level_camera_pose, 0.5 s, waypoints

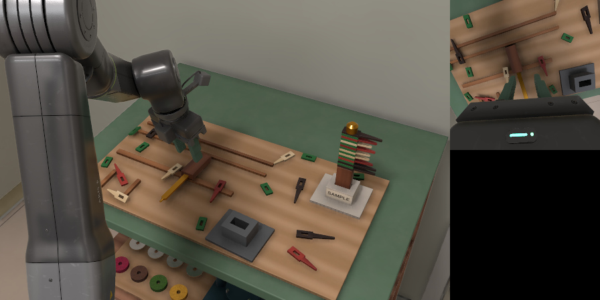R -109 718 817, 15 98 16, 75 -1 -66, 39. Base. Camera 1655, -3 66 75, 100 4 0
R473680454515598516575499434039 B500500500

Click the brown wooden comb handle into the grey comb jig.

R470689460512597520587500451039
